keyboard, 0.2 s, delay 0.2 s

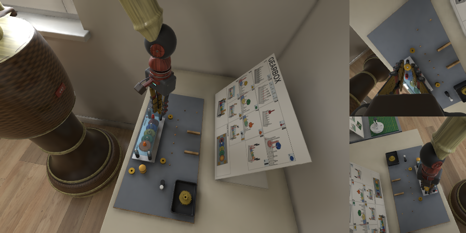R -23 509 390, -1 100 0, 75 0 -66, 21. Base. Camera 606, 5 82 57, 100 -6 0

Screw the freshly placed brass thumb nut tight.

> e26 x7
